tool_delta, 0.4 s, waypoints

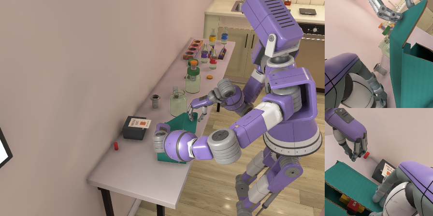R 150 831 1104, -12 99 3, -98 -12 18, 18, tips 15 30 124, 21 63 125, 4 63 126, -12 64 122. L -21 885 1029, -21 86 46, -22 41 -88, 0, tips 14 -44 124, 21 -52 126, 4 -52 124, -13 -51 122. Base. Camera 1023, -1 57 82, 100 2 0

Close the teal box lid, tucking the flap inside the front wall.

R500500501500500500501t500500500i500500500m500500500r500500500 L506462533500501499500t501498500i500503499m500500500r500499500 B500500500
